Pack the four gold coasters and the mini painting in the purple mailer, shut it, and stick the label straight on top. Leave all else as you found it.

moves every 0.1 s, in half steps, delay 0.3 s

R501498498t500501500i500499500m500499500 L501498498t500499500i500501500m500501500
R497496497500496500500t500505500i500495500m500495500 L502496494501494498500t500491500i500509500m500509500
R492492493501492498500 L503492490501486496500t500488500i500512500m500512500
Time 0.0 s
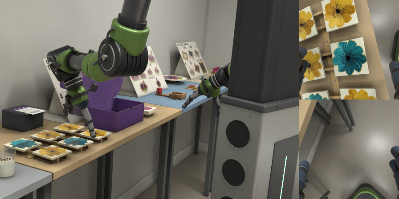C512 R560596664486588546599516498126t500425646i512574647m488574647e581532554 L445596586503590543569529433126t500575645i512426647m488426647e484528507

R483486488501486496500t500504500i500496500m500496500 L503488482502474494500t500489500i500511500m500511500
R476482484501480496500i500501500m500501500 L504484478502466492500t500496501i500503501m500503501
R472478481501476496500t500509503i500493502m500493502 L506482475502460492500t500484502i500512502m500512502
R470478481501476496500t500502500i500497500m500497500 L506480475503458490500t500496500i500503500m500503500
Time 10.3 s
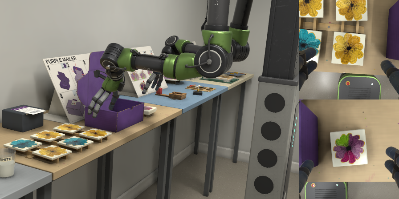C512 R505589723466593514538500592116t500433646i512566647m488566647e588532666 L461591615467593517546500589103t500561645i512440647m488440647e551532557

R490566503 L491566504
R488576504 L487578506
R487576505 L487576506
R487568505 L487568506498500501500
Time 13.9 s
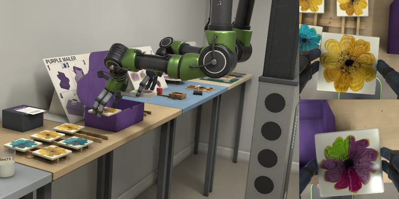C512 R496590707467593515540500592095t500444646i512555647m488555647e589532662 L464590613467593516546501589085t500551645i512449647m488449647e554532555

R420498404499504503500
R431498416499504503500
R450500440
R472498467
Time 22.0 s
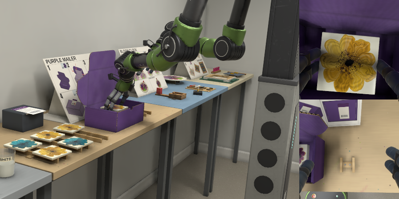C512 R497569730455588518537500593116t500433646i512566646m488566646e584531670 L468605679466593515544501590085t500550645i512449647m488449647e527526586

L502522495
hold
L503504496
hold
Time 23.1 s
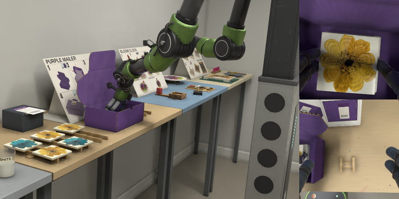C512 R497569730455588518537500593116t500433646i512566646m488566646e584531670 L467613679466593515544501590086t500551645i512448647m488448646e523523591

Lt500512500i500494500
Lt500511500i500497500m500496500
hold
Lt500499500
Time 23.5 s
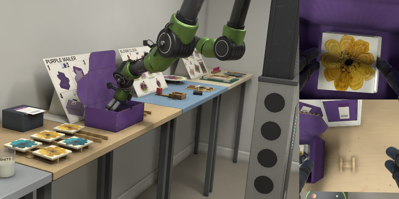C512 R497569730455588518537500593116t500433646i512566646m488566646e584531670 L467613679466593516544501590094t500555645i512443647m488444647e523523591

L501488497t500497500
L501472497t500496500
L506442495
L513410491
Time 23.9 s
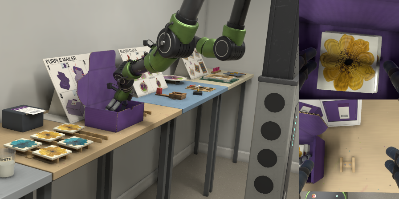C512 R497569730455588518537500593116t500433646i512566646m488566646e584531670 L467613679466593515544501590108t500565645i512440647m488440647e523523591

L513394473
L501394448500498500500
L482420420500496500500
L460454397500496500500
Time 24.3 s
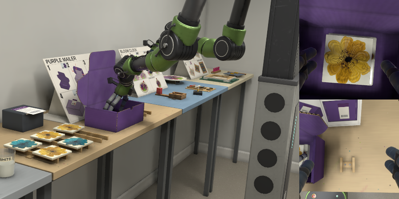C512 R497569730455588518537500593116t500433646i512566646m488566646e584531670 L468605679466593516544501590104t500561645i512440647m488440647e526525587

L443484383501494502500
L434496379501494502500
L434500379501494502500
L434500381501494502500
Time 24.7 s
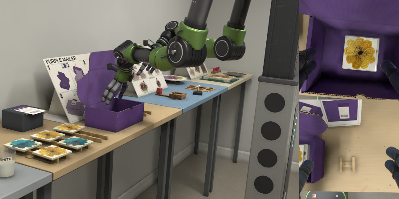C512 R498569730455588518537500593116t500433646i512566646m488566646e584531670 L466590668466593516543501590104t500561645i512440647m488440647e532529576

L425502387
L412502401499494503500
L406502420
L411502439501494502500
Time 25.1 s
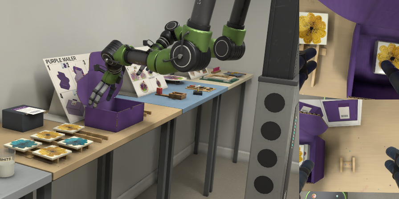C512 R497569730455588518537500593116t500433646i512566646m488566646e584531670 L454590647465592516540500592104t500561645i512440647m488440647e534531568

L433502460500496500500
L462500479
L487498491
hold
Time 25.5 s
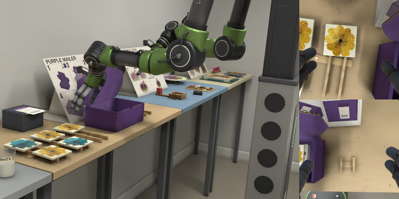C512 R497569730455588518537500593116t500433646i512566646m488566646e584531670 L439591632464592515537500593104t500561645i512440647m488440647e529530567

hold
hold
hold
hold
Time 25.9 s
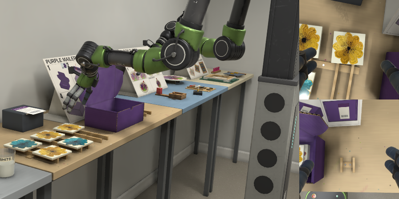C512 R497569730455588518537500593116t500433646i512566646m488566646e584531670 L434591629464592514536500593104t500561645i512440647m488440647e526529568

hold
L503498501
L503498501
hold
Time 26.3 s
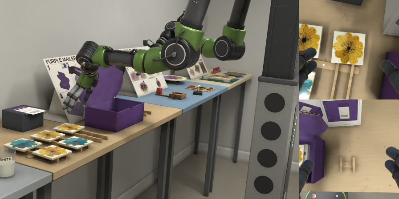C512 R497569730455588518537500593116t500433646i512566646m488566646e584531670 L434591629463592514536500593104t500561645i512440647m488440647e526529568

hold
L497518499
L494540501
L487564502
L484578504
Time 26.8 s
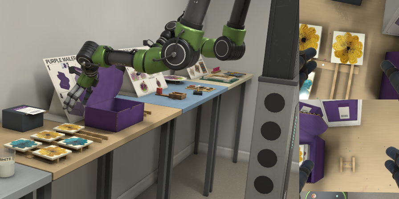C512 R497569730455588518537500593116t500433646i512566646m488566646e584531670 L434591630463592514536500593104t500561645i512440647m488440647e526529568

L484578504
L482566505
L484554504
L487544505
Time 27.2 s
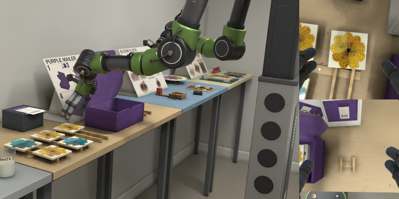C512 R497569730455588518537500593116t500433646i512566646m488566646e584531670 L433598630464592514536500593104t500561645i512440647m488440647e522528570

L488536504
L490528503
L494516501
hold
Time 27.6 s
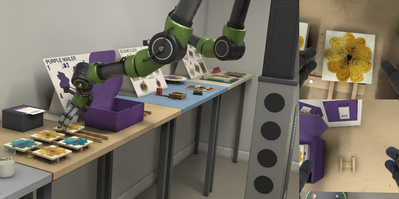C512 R497569730455588518537500593116t500433646i512566646m488566646e584531670 L429611631464592514536500593104t500561645i512440647m488440647e515526573

hold
hold
hold
hold
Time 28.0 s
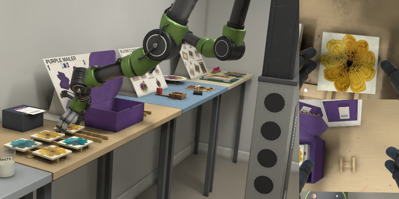C512 R497569730455588518537500593116t500433646i512566646m488566646e584531670 L428615632463592514536500593104t500561645i512440647m488440647e512524575

Lt500491500i500508500m500508500
Lt500487500i500512500m500512500
Lt500487500i500512500m500512500
Lt500498500i500501500m500501500
Lt500494500i500503500m500503500
Lt500489501i500508501m500507501
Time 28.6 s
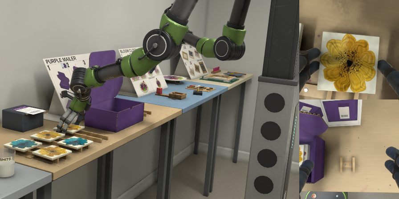C512 R497569730455588518537500593116t500433646i512566646m488566646e584531670 L428615632463592514536500593088t500552645i512448647m488448647e512524575

Lt500486500i500511500m500510500
hold
L505492497t500485500i500513500m500512500
L509478496
L519456493
L528428488
L539408485
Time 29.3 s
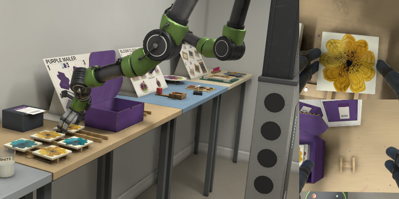C512 R497569730455588518537500593116t500433646i512566646m488566646e584531670 L428615632464592514536500593085t500550645i512448647m488448647e512524575

L547394483
L559402497
L575424520500502500500
L585454549500504500500
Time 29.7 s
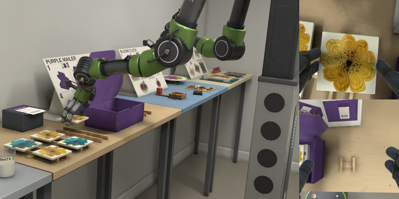C512 R497569730455588518537500593116t500433646i512566646m488566646e584531670 L433602630463592514536500593085t500550645i512448647m488448647e521528570

L586478573500506500500
L579492590500506500500
L573498600500506500500
L566498605
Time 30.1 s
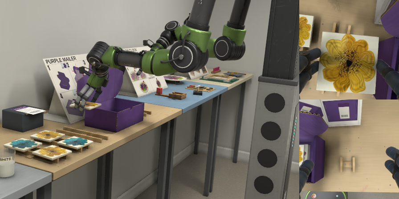C512 R497569730455588518537500593116t500433646i512566646m488566646e584531670 L445590635463592515538500593085t500550645i512448647m488448647e532531566

L563500607502506499500
L563500607502506499500
L563498607503506501500
L561498599503506501500
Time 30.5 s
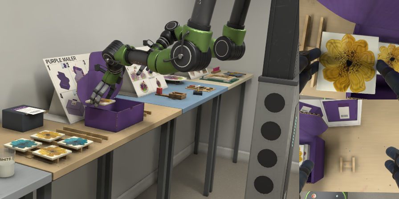C512 R497569730455588518537500593116t500433646i512566646m488566646e584531670 L457590652464592515540501592085t500550645i512448647m488448647e534531569

L552498586
L537498560500504500500
L521498532
hold
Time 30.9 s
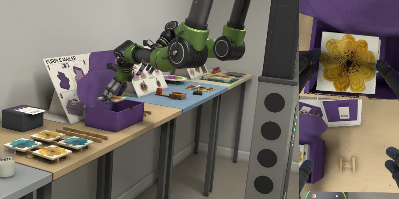C512 R497569730455588518537500593116t500433646i512566646m488566646e584531670 L467591671464592517543500590085t500550645i512448647m488448647e532529576

L504498498502500499500
hold
hold
hold
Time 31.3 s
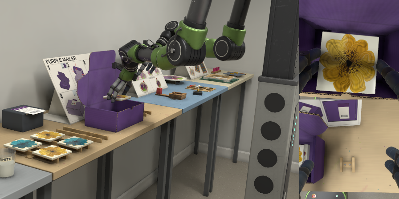C512 R497569730455588518537500593116t500433646i512566646m488566646e584531670 L471591677464592517544501590085t500550645i512448647m488448647e531528581

hold
hold
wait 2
L497514499
L492532502
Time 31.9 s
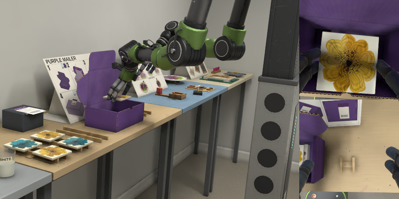C512 R497569730455588518537500593116t500433646i512566646m488566646e584531670 L471591677464592517544500590085t500550645i512448647m488448647e531528580

L485554505501500502500
L481568507
L483568506
L488560504
L496546500
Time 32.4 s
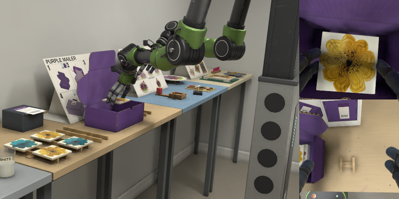C512 R497569730455588518537500593116t500433646i512566646m488566646e584531670 L469595677464592517544500590085t500550645i512448647m488448647e530528582

L499536498
L501526497
L501518497
L501510497
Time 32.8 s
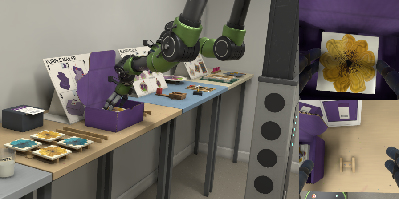C512 R497569730455588518537500593116t500433646i512566646m488566646e584531670 L467606679464592518544500590085t500550645i512448647m488448647e526526587

hold
hold
hold
Lt500489500i500510500m500509500
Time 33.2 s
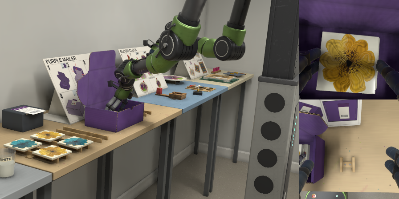C512 R497569730455588518537500593116t500433646i512566646m488566646e584531670 L467611679464592518544500590085t500550645i512448647m488448647e525525588

Lt500496500i500503500m500503500
Lt500501500i500499500m500499500
Lt500502500i500498500m500498500
Lt500503500i500497500m500497500
Lt500504500i500496500m500496500
Lt500509500i500493500m500492500
L503500496i500495500m500495500
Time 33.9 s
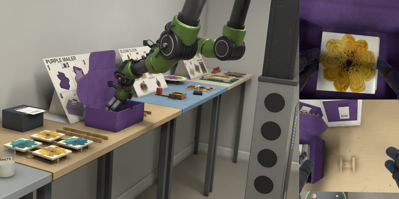C512 R497569730455588518537500593116t500433646i512566646m488566646e584531670 L467611679464592518544500590088t500552645i512447647m488447647e525525588

Lt500505500
hold
L501496497
L501480497
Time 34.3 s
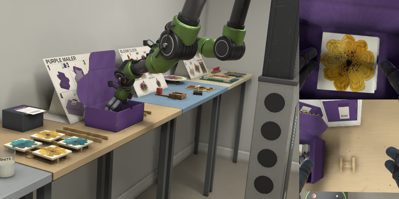C512 R497569730455588518537500593116t500433646i512566646m488566646e584531670 L467611679464592518544500590103t500560645i512441647m488440647e525525588

L503458496
L512422492
L517398480
L503398449
L481422418500498500500
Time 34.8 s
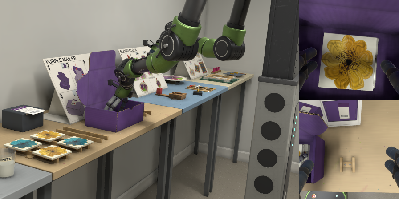C512 R497569730455588518537500593116t500433646i512566646m488566646e584531670 L467608679464592518544500590103t500561645i512440647m488440647e526525587

L457454392
L440480380500498500500
L433494375500498500500
L431500376500496500500
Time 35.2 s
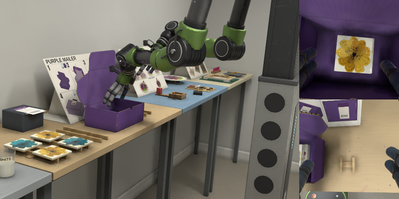C512 R498569730455588518537500593116t500433646i512566646m488566646e584531670 L468592672464591518544500590103t500561645i512440647m488440647e532529578

L429502377
L427502378
L424500379498498501500
L419500384497496499500
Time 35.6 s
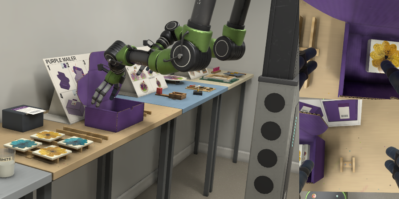C512 R497569730455588518537500593116t500433646i512566646m488566646e584531670 L458590654464591518543499590103t500561645i512440647m488440647e535531569

L415500388
L411500390
L411500390
L412500392498498501500
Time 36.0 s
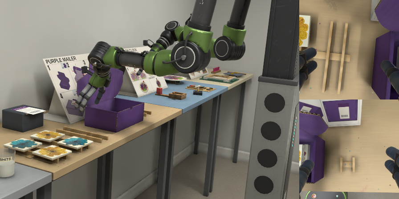C512 R497569730455588518537500593116t500433646i512566646m488566646e584531670 L446590633464591518542499591103t500561645i512440647m488440647e533531565

L425500404
L440500421
L464500451500498500500
L484498477
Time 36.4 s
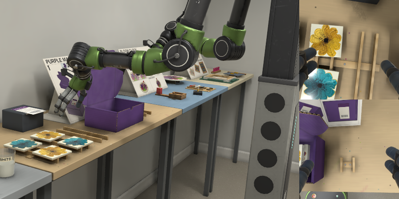C512 R497569730455588518537500593116t500433646i512566646m488566646e584531670 L429591612464592517541499591103t500561645i512440647m488440647e525529564

hold
hold
L502498499
hold
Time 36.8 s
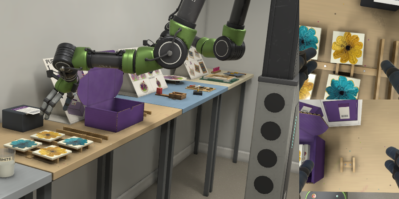C512 R497569729455588518537500593116t500433646i512566646m488566646e584531670 L420591601464592517540499592103t500561645i512440647m488440647e519528563

L500510500
L496528500
L490552503
L485570505498500501500
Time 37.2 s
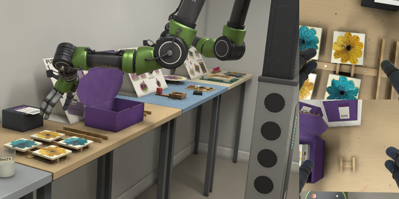C512 R497569730455588518537500593116t500433646i512566646m488566646e584531670 L420591601464592516540500592103t500561645i512440647m488440647e518528563

L485578505
L483572506
L486560507
L486550507
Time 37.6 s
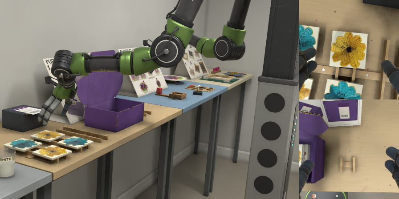C512 R497569729455588518537500593116t500433646i512566646m488566646e584531670 L419599602464592516540500592103t500561645i512440647m488440647e515527563

L487540506
L488532504
L493522504
hold
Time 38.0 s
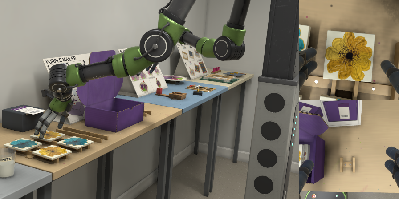C512 R497569730455588518537500593116t500433646i512566646m488566646e584531670 L416610603464592515540500592103t500561645i512440647m488440647e507523565

hold
hold
hold
hold
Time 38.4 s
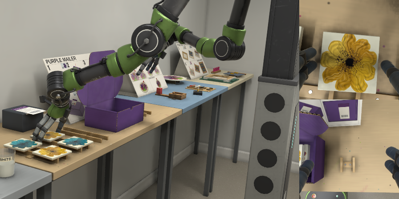C512 R497569730455588518537500593116t500433646i512566646m488566646e584531670 L414615604464592515540500592103t500561645i512440647m488440647e501520566

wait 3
Lt500491500i500508500m500508500
Lt500488500i500512500m500512500
Lt500488500i500512500m500512500
Lt500498500i500501500m500501500
Lt500494500i500504500m500503500
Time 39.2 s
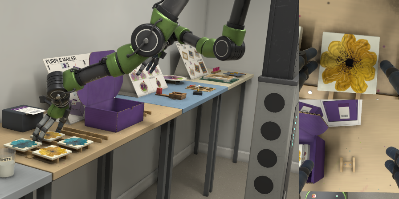C512 R497569730455588518537500593116t500433646i512566646m488566646e584531670 L414615604464592515540500592096t500557646i512444647m488444647e501520566

Lt500489501i500508501m500507501
Lt500486500i500510500m500510500
Lt500485500i500513500m500513500
L505490497
L512476496m500512500
L521452492
L531422487
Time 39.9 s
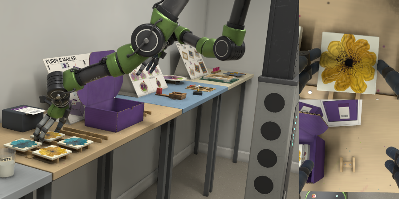C512 R497569730455588518537500593116t500433646i512566646m488566646e584531670 L414615604464592515540500592085t500551646i512449647m488449647e501520566

L545400486
L555388495
L565402519
L573430553
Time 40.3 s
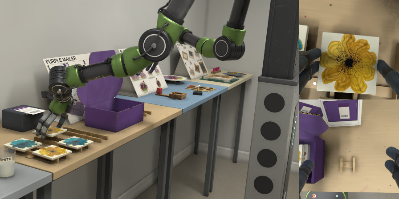C512 R497569730455588518537500593116t500433646i512566646m488566646e584531670 L416608603464592515540500592085t500551646i512449647m488449647e509524565

L579462581
L579482599502502499500
L580494605
L579498608502504499500
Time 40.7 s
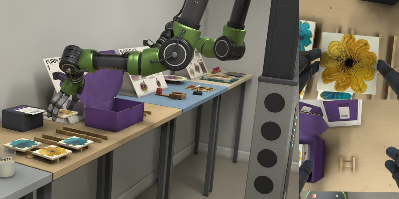C512 R498569729455588518537500593116t500433646i512566646m488566646e584531670 L427592605463592515540501592085t500551646i512449647m488449647e524529563

L579498608
L577498609
L574498611
L570498613501504502500
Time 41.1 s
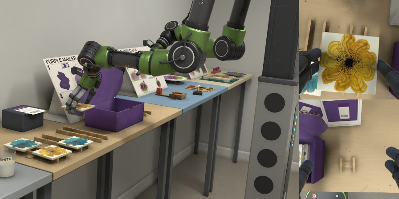C512 R497569730455588518537500593116t500433646i512566646m488566646e584531670 L440590623464592516541500591085t500551646i512449647m488449647e532531564

L568500613
L568500613
L568500613502502499500
L569498615502504499500
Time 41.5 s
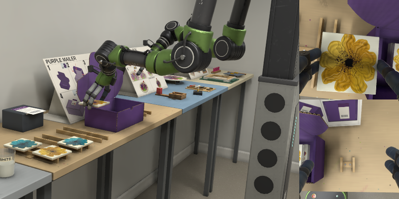C512 R497569730455588518537500593116t500433646i512566646m488566646e584531670 L451590640464592516541501591085t500551646i512449647m488449647e534531567

L563498607
L555498591
L539498563
L523496533
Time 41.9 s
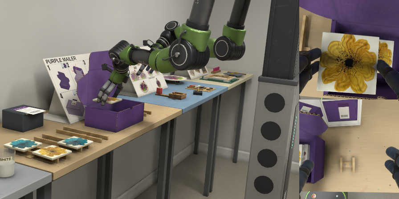C512 R497569730455588518537500593116t500433646i512566646m488566646e584531670 L463591663464592516543501590085t500551646i512449647m488449647e533530574

L510496511
hold
hold
L501498497
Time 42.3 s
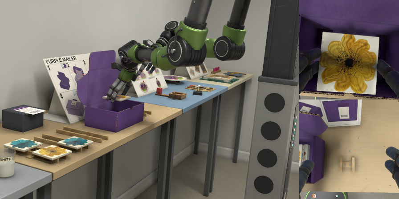C512 R497569730455588518537500593116t500433646i512566646m488566646e584531670 L470591676464592517544501590085t500551646i512449647m488449647e531528580

hold
hold
hold
L499498498
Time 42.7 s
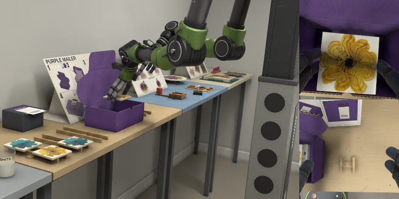C512 R497569730455588518537500593116t500433646i512566646m488566646e584531670 L471590677464592517544500590085t500551646i512449647m488449647e531528580

hold
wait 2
L496518500
L488540504501500502500
L483564506
